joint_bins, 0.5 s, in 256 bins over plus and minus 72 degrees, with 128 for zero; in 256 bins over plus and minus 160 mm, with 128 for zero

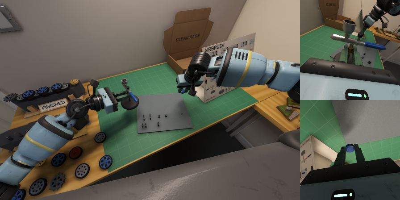R joints 108 50 -96 99 -109 72 58, 567 -281 894, 28 -3 -96, 9 100 0, 28. L joints 60 32 -48 102 -93 32 -38, 544 12 954, 37 -90 -22, -92 -38 1, 13. Torso joints 438. Base. Head -11 50. Camera 172 -15 1344, 62 -13 -77, -20 -98 0

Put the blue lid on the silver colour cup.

142 131 133 127 141 140 121 1 132 106 119 109 116 122 129 1 128 128 128 128 128 128
